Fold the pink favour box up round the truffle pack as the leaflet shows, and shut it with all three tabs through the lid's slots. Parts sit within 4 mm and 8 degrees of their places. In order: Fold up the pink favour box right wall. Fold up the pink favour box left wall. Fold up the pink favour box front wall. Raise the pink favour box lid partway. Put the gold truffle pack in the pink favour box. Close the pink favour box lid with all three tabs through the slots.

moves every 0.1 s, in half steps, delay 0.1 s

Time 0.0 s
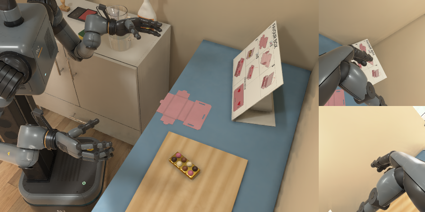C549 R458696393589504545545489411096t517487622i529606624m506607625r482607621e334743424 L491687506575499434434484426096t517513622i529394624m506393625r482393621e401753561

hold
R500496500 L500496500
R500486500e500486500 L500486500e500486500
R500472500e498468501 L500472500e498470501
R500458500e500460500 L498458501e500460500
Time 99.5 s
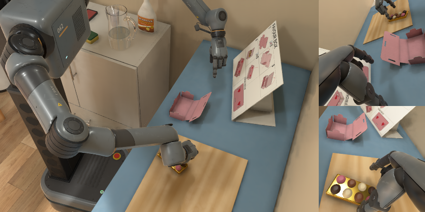C549 R520765417482597518580504561055t517498624i528595627m506544575r487540566e442668370 L563747524500600493487507599061t517507623i528401625m506456575r487460566e494651571

Rt500504500i500500499
Rt500504500i500498500
R500500500t500502500i500499500
R498500501
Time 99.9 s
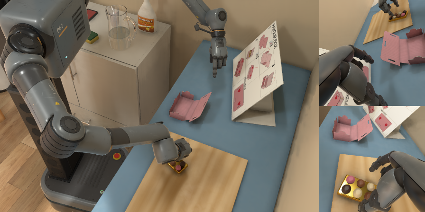C549 R517765419482597518580504560047t517503624i528590625m506544575r487540566e440666369 L563747524500600493487507599061t517507623i528401625m506456575r487460566e494651571

R500510500
R500522500
R500528500
R502526499
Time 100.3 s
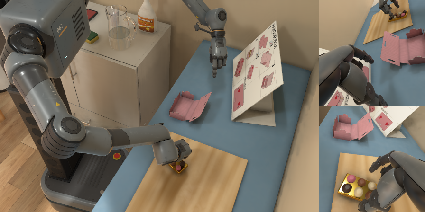C549 R517768419482597518580504560046t517504624i527589625m506544575r487540566e441669370 L563747524501600493487507599061t517507623i528401625m506456575r487460566e494651571

R500524500
R500522500
R500522500
R500522500
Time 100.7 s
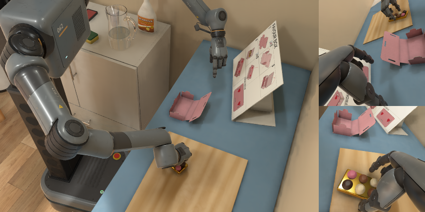C549 R517773419482597518580504560046t517504624i527589625m506544575r487540566e441673372 L563747524501600493487507599061t517507623i528401625m506456575r487460566e494651571

R500514500
R498504501
hold
hold
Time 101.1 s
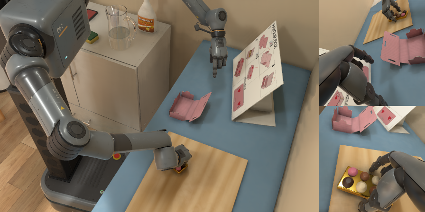C549 R517776419482597518580504560046t517504624i527589625m506544575r487540566e441674373 L563747524501600493487507599061t517507623i528401625m506456575r487460566e494651571

hold
Ri500500501
Rt500505500i499493500
Rt500511500i499487500
R500502500t500511500i499489500
Rt500510500i499488500
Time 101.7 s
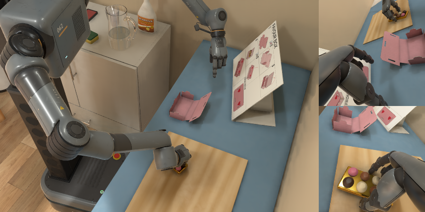C549 R517776419482597518580503560033t517512624i527580625m506544575r487540566e441674373 L563747524501600493487507599061t517507623i528401625m506456575r487460566e494651571

Rt500497500i500499500
Rt500502500i499494499m500500499
Rt501509499i499489498m500500497r500500497
Rt501515498i499485497
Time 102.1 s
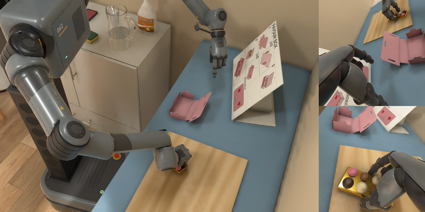C549 R517776420482597518580503560033t517512624i526578625m506544574r487540566e441674373 L563747524501600493487507599061t517507623i528401625m506456575r487460566e494651571

Ri499486498m500500497r500500497
Rt502516498i499483497m500500497r500500497
Rm500500497r500500497
Rm500500497r500500497
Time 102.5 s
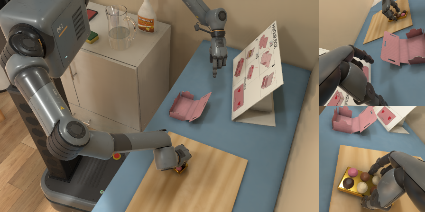C549 R517776419482597518580503560031t516514623i526578625m506544570r487540562e441674373 L563747524501600493487507599061t517507623i528401625m506456575r487460566e494651571

Rm500500497r500500497
R500494500
R500480500500500500500m500500497r500501498
R503458500e500466487
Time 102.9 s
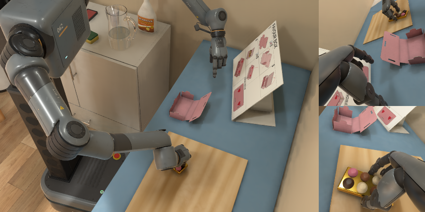C549 R517774420482597518580503560031t516513623i526577625m506544566r487541558e441673372 L563747524500600493487507599061t517507623i528401625m506456575r487460566e494651571

R502438499e495452481
R501430512500506500500t503516498m500501498r500501499e499442483
R502434529500514497500
R501450537501520494500e505442494
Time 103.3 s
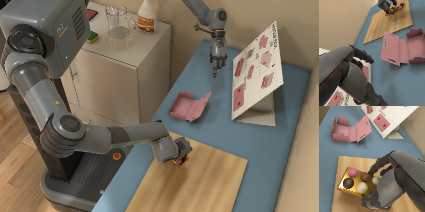C549 R517762421483597519582503558031t516513623i526577625m506545564r487542557e441664369 L563747524500600493487507599061t517507623i528401625m506456575r487460566e494651571

R499476541502520496500e496480495
R495492546503518498500e482528493
R495498549502518496500e466564491
R498498557502524493500e454590495
